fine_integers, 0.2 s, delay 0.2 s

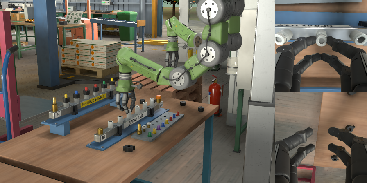R 433 -496 204, 0 0 -100, 0 100 0, 28, tips 18 -22 147, 18 21 147, -18 21 147, -18 -21 147. L 497 93 96, 0 0 -100, 17 99 0, 15, tips 18 16 146, 18 -15 146, -18 -6 143, -18 6 143. Base. Camera -148 1669 633, 34 -91 -26, -94 -35 0
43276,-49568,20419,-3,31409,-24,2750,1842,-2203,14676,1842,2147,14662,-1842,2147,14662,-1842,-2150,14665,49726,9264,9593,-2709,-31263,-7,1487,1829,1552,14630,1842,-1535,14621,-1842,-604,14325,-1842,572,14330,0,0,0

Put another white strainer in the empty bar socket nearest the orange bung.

43257,-49571,20428,-4,31417,-13,2793,1842,-2202,14720,1842,2147,14669,-1842,2148,14669,-1842,-2148,14671,49694,9233,9314,-2710,-31281,-6,26,1830,952,14428,1742,-634,14337,-1842,-204,14125,-1842,172,14130,8,-4,-1
